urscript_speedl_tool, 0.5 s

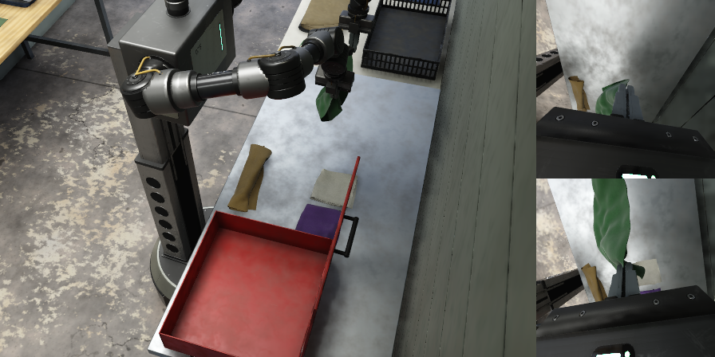R 181 1196 1336, 8 94 32, 94 3 -33, 2. L 261 1194 1568, -5 99 -14, 94 0 -33, 2. Base. Camera 1545, -2 77 64, 100 3 0

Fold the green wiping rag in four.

speedl(in_tool([0.000, -0.002, -0.004, 0.00, 0.00, 0.00]), a=5) # right
rq_move(248) # right
speedl(in_tool([0.000, -0.003, -0.001, 0.00, 0.00, 0.00]), a=5) # left
rq_move(249) # left
set_base([0.001, 0.000, -0.001])
